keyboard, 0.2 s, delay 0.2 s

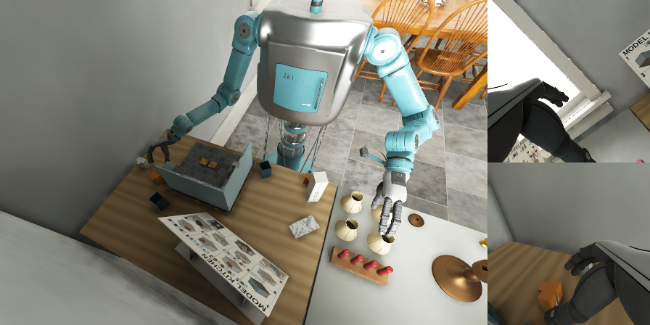R -445 811 571, -20 73 -66, -94 5 34, 69, tips 16 4 125, 24 88 125, 6 89 125. L 344 615 219, -16 85 -50, 26 52 81, 96, tips 15 12 123, 21 -106 124, 4 -106 125. Base. Camera 917, -5 82 56, 100 6 0

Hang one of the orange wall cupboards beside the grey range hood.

R> f1 s1
